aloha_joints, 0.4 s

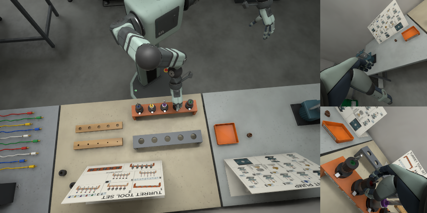R joints 121 11 48 128 73 20 51, 435 -155 152, 0 0 -100, 87 -50 0, 27, tips 13 20 104, 20 59 105, 5 60 105, -9 36 46. L joints 156 -14 -59 124 -56 -11 -15, 430 345 355, 0 0 -100, -100 0 0, 81, tips 13 10 103, 18 -89 104, 3 -89 105, -11 -90 102. Torso joints 759. Base. Camera 664 -446 1087, -27 20 -94, 61 80 0
[2.717, -0.252, -1.030, 2.160, -0.978, -0.192, -0.262, 1.00, 0.013, 0.010, 0.103, 0.018, -0.089, 0.104, 0.003, -0.089, 0.105, -0.011, -0.090, 0.102, 2.108, 0.198, 0.842, 2.233, 1.278, 0.342, 0.889, 0.34, 0.013, 0.020, 0.104, 0.020, 0.059, 0.105, 0.005, 0.060, 0.105, -0.009, 0.036, 0.046, 0.759, 0.000, 0.000, 0.000]

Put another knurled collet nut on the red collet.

[2.718, -0.254, -1.029, 2.160, -0.978, -0.193, -0.260, 1.00, 0.013, 0.010, 0.103, 0.018, -0.089, 0.104, 0.003, -0.089, 0.105, -0.011, -0.090, 0.102, 2.174, -0.115, 0.689, 1.928, 1.195, -0.279, 1.445, 0.15, 0.015, 0.032, 0.101, 0.019, 0.053, 0.104, 0.005, 0.055, 0.104, -0.009, 0.036, 0.046, 0.759, 0.000, 0.000, 0.000]
